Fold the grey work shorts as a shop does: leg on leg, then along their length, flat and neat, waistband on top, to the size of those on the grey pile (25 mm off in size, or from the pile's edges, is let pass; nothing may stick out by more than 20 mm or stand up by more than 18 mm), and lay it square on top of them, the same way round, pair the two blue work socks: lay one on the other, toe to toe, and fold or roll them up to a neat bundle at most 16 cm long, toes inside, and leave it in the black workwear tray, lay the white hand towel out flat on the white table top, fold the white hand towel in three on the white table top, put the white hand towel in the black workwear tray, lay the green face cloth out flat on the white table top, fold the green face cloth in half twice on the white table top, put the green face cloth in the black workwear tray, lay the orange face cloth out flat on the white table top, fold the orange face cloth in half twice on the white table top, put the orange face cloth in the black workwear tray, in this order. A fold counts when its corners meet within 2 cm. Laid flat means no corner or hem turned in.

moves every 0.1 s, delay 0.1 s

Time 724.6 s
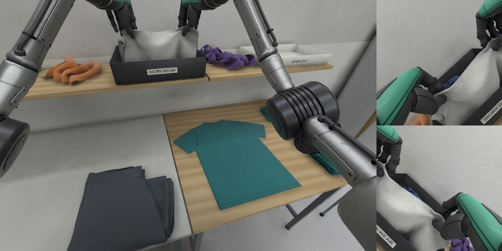C539 R495519407478590538454456577000t521546622i522563627m505557626r487550621l473552610e552541317 L452519395500590544501544410000t520457623i524441627m507447627r488453622l472451609e422538291 E488536

R500497499e496506505 Le503506505
Re496507505 Le503507506
Re496506505 Le503507506
Re496507505 Le503507506
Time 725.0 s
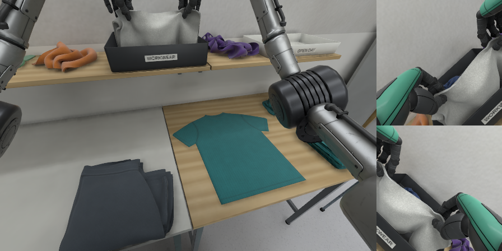C540 R496510404478590538454456577000t521546622i522563627m505557626r487550621l473552610e552535316 L452510392500590544501544410000t520457623i524441627m507447627r488453622l472451609e424532291 E488536

R500498499e496506505 Le503506505
Re496506504 L500499499e503506505
R500498499e496504503 L500499499e503505504
R500500500e497504503 Le502504503
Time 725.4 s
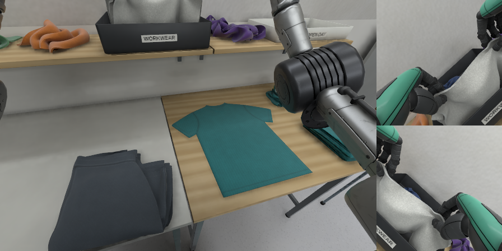C542 R497500400478590538454456578000t521546622i522563627m505557626r487550621l473552610e551528314 L453500388500590544501544410000t520457623i524441627m507447627r488453622l472451609e426525289 E488536

Re498503502 L500499499
L500501500
L500500500
hold
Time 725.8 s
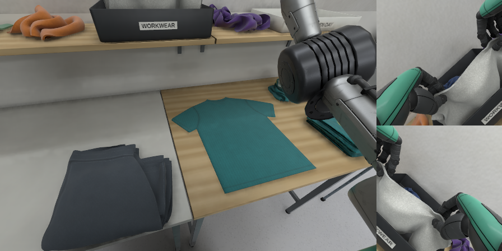C543 R497495398478590538454456578000t521546622i522563627m505557626r487550621l473552610e550524313 L454495386500590544501544410000t520457623i524441627m507447627r488453622l472451609e427522288 E488536

hold
hold
hold
hold
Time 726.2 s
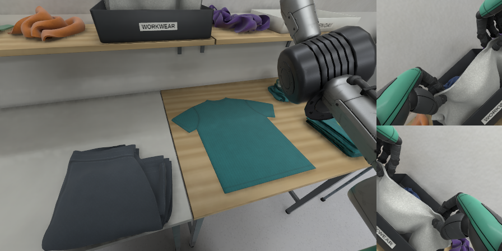C543 R497495398478590538454456577000t521546622i522563627m505557626r487550621l473552610e550524313 L454496386500590544501544410000t520457623i524441627m507447627r488453622l472451609e427522289 E488536

hold
hold
hold
hold
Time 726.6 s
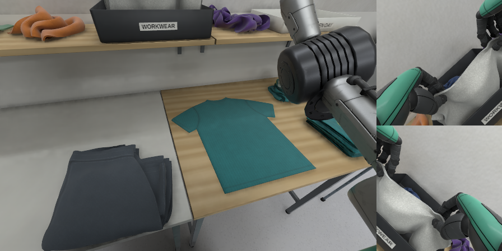C543 R497495398478590538454456577000t521546622i522563627m505557626r487550621l473552610e550525313 L454496387500590544501544410000t520457623i524441627m507447627r488453622l472451609e427522289 E488536

hold
R499504506 L498503506
R497508512501500501500 L496506512
R496509514 L496508514501500500500
R497509515 L496508514
